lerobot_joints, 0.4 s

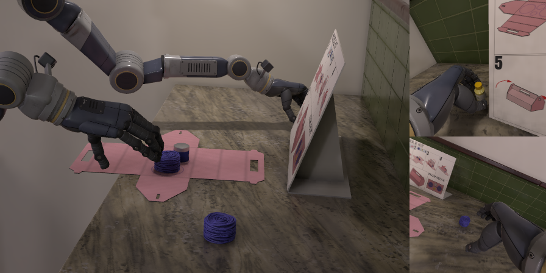R joints 91 31 -45 116 69 -85 -9, 424 -350 1080, 32 34 -88, 94 1 34, 81, tips 15 -1 125, 21 95 126, 4 95 126, -12 95 122, -27 96 107. L joints 30 51 -26 41 27 -29 25, 763 386 945, 50 -26 -83, -77 -56 -29, 44, tips 15 -17 124, 21 -77 126, 4 -75 125, -12 -76 121, -27 -78 109. Torso joints 642. Base. Camera 642 -1388 1470, -8 94 -32, 99 10 4
{"right_j1.pos": 90.7, "right_j2.pos": 31.0, "right_j3.pos": -45.5, "right_j4.pos": 115.8, "right_j5.pos": 69.2, "right_j6.pos": -84.9, "right_j7.pos": -9.4, "right_grip.pos": 85, "right_thumb_x.pos": 14.7, "right_thumb_y.pos": -1.4, "right_thumb_z.pos": 124.8, "right_index_x.pos": 20.9, "right_index_y.pos": 94.9, "right_index_z.pos": 125.5, "right_middle_x.pos": 4.1, "right_middle_y.pos": 94.8, "right_middle_z.pos": 125.7, "right_ring_x.pos": -12.4, "right_ring_y.pos": 95.3, "right_ring_z.pos": 121.7, "right_little_x.pos": -27.2, "right_little_y.pos": 95.8, "right_little_z.pos": 106.5, "left_j1.pos": 29.7, "left_j2.pos": 51.3, "left_j3.pos": -26.3, "left_j4.pos": 41.5, "left_j5.pos": 27.3, "left_j6.pos": -28.9, "left_j7.pos": 25.2, "left_grip.pos": 46, "left_thumb_x.pos": 15.4, "left_thumb_y.pos": -17.2, "left_thumb_z.pos": 124.4, "left_index_x.pos": 20.9, "left_index_y.pos": -77.4, "left_index_z.pos": 125.8, "left_middle_x.pos": 4.0, "left_middle_y.pos": -74.9, "left_middle_z.pos": 125.3, "left_ring_x.pos": -12.4, "left_ring_y.pos": -75.8, "left_ring_z.pos": 121.3, "left_little_x.pos": -27.4, "left_little_y.pos": -77.6, "left_little_z.pos": 109.2, "t1.pos": 642.4, "forward.pos": 0.0, "left.pos": 0.0, "turn_left.pos": 0.0}

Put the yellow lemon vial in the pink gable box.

{"right_j1.pos": 90.6, "right_j2.pos": 31.0, "right_j3.pos": -45.5, "right_j4.pos": 115.8, "right_j5.pos": 69.1, "right_j6.pos": -84.9, "right_j7.pos": -9.4, "right_grip.pos": 85, "right_thumb_x.pos": 14.4, "right_thumb_y.pos": -1.8, "right_thumb_z.pos": 124.6, "right_index_x.pos": 20.8, "right_index_y.pos": 95.5, "right_index_z.pos": 125.5, "right_middle_x.pos": 4.2, "right_middle_y.pos": 95.0, "right_middle_z.pos": 125.7, "right_ring_x.pos": -12.3, "right_ring_y.pos": 95.0, "right_ring_z.pos": 121.7, "right_little_x.pos": -27.9, "right_little_y.pos": 96.1, "right_little_z.pos": 106.2, "left_j1.pos": 29.7, "left_j2.pos": 51.2, "left_j3.pos": -26.3, "left_j4.pos": 41.6, "left_j5.pos": 27.0, "left_j6.pos": -28.9, "left_j7.pos": 25.4, "left_grip.pos": 31, "left_thumb_x.pos": 15.4, "left_thumb_y.pos": -23.5, "left_thumb_z.pos": 124.4, "left_index_x.pos": 20.9, "left_index_y.pos": -67.4, "left_index_z.pos": 125.8, "left_middle_x.pos": 4.0, "left_middle_y.pos": -66.9, "left_middle_z.pos": 125.3, "left_ring_x.pos": -12.4, "left_ring_y.pos": -68.8, "left_ring_z.pos": 121.3, "left_little_x.pos": -27.5, "left_little_y.pos": -69.7, "left_little_z.pos": 109.2, "t1.pos": 642.4, "forward.pos": 0.0, "left.pos": 0.0, "turn_left.pos": 0.0}
